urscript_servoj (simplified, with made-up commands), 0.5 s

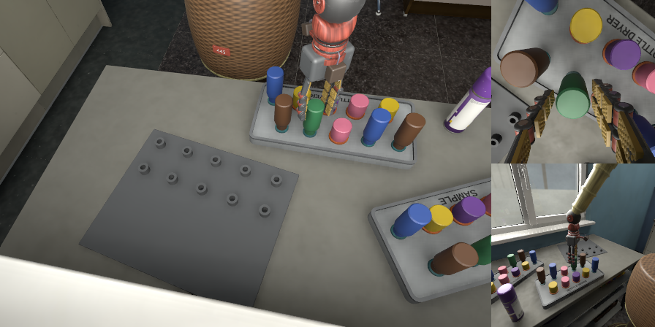R joints -43 13 39 94 -1 33 -2, 418 354 119, 1 0 -100, -70 71 -1, 55. Torso joints 337. Base. Camera 932 406 711, -46 -22 -86, -37 93 -4
servoj([-0.7422, 0.2272, 0.6829, 1.6426, -0.0106, 0.5749, -0.0268])
rq_move(149)
set_torso([0.337])
set_base([0.000, 0.000, 0.0000])

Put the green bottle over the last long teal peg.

servoj([-0.7418, 0.0255, 0.6643, 1.8049, -0.0101, 0.6306, -0.0283])
rq_move(120)
set_base([0.000, 0.000, 0.0001])
